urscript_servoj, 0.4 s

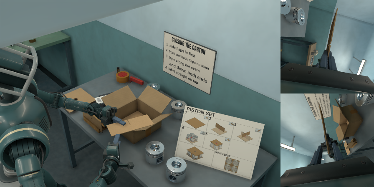R joints -1 48 -14 120 -60 30 20, 434 -136 293, 51 86 0, 0 0 -100, 33. L joints 35 32 -54 108 -113 12 70, 494 -42 295, 49 -87 0, 0 0 100, 2. Torso joints 450. Base. Camera 166 -1094 1228, 31 77 -56, 92 -39 -2
servoj([-0.0131, 0.8447, -0.2421, 2.0977, -1.0475, 0.5172, 0.3414]) # right
rq_move(179) # right
servoj([0.6062, 0.5523, -0.9394, 1.8791, -1.9671, 0.2151, 1.2262]) # left
rq_move(250) # left
set_torso([0.450])
set_base([0.000, 0.000, 0.0000])

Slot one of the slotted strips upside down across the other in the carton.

servoj([-0.0122, 0.8453, -0.2430, 2.0975, -1.0481, 0.5170, 0.3422]) # right
servoj([0.5892, 0.5441, -0.9233, 1.8791, -1.9894, 0.2225, 1.2333]) # left
rq_move(255) # left
